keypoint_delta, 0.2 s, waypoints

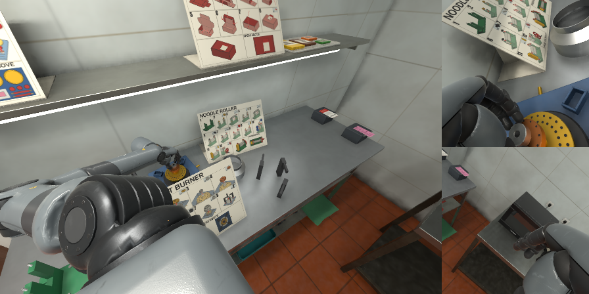R 566 181 -84, 0 100 0, 81 0 58, 96, tips 17 -13 122, 29 106 123, 6 107 125, -18 107 121. L -241 648 567, -2 100 0, -50 -1 -87, 31, tips 17 -23 124, 26 -70 125, 6 -71 124, -13 -40 67. Base. Head 54 43. Camera 767, 0 68 73, 100 0 0

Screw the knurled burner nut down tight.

R500500500t500500500 L500500500503500509496500491t500495500i499506500m500504500r500500500
